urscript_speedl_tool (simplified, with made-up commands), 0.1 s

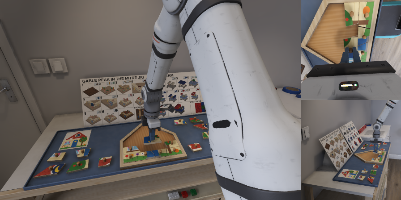R 3 460 506, 0 100 0, 24 0 -97, 11. Camera 548, 0 47 89, 100 1 0

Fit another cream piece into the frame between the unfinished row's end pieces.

speedl(in_tool([0.060, 0.012, 0.028, 0.00, 0.00, 0.00]), a=5)
rq_move(255)
